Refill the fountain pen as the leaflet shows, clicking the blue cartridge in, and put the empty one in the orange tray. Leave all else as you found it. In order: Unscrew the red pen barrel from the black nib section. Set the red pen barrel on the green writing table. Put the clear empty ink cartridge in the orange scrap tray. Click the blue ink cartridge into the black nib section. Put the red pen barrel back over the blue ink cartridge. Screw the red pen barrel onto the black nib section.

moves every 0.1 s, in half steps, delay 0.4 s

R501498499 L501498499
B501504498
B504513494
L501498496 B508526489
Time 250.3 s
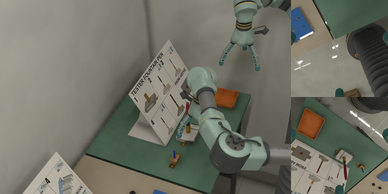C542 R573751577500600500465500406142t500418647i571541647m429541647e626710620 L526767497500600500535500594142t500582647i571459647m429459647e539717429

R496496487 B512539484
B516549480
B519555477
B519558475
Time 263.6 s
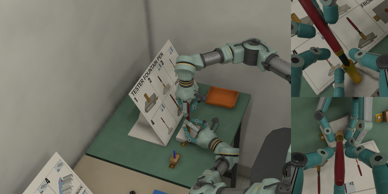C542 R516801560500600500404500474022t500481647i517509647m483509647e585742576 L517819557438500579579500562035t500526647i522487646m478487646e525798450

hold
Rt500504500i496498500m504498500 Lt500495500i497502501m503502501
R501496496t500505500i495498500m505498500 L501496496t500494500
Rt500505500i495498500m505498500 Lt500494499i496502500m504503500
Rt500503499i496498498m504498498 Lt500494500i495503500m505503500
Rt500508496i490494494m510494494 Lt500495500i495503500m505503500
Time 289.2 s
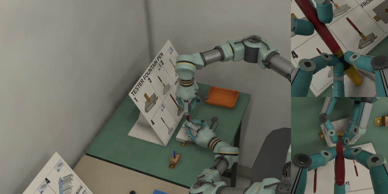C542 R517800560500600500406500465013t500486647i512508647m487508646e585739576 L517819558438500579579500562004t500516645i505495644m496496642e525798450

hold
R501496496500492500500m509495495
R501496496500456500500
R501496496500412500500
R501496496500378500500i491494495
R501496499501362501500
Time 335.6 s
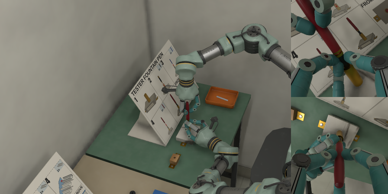C542 R517801560500600500563500578009t500487645i511506645m489506645e584725574 L517819558438500579579500562004t500516645i505495644m496496642e525798450

R500496497500646500500
R501496496501648499500
R503496497501648499500
R503496497500648500500
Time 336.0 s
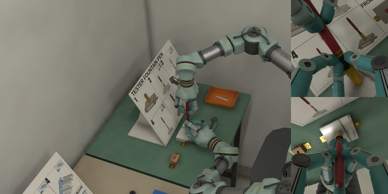C542 R517801560500600500600500507009t500487645i511506645m489506645e585727575 L517819558438500579579500562004t500516645i505495644m496496642e525798450

R501496499500648500500
R500498497500648500500
R500498497500648500500
R501496496500646500500t500514493m515489490
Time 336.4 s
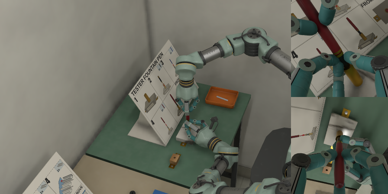C542 R517801560500600500574500432009t500487645i511506645m489506645e585730575 L516819558438500579579500562004t500516645i506495644m496496642e525798450

R503496497500646500500
R503496497500646500500
R503496497500648500500
R500498497501648499500
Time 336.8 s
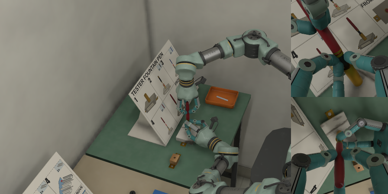C542 R517801560500600500501500400009t500487645i511506645m490506645e585733576 L517819558438500579579500562004t500516645i506495644m496496642e525798450

R501496496500624500500
R500496497500580500500
Rt500513493i484490490
Rt500511494i487492492m512492492
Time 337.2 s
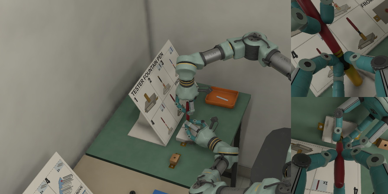C542 R517801560500600500428499430009t500487645i511506645m489506645e586736576 L517819558438500579579500562004t500516645i506495644m496496642e525798450

Rt500509495i490493494m509493494
hold
R501496496500498500500t500507497i492495496m507495496
R501496496500492500500t500503499i497498499m503498499
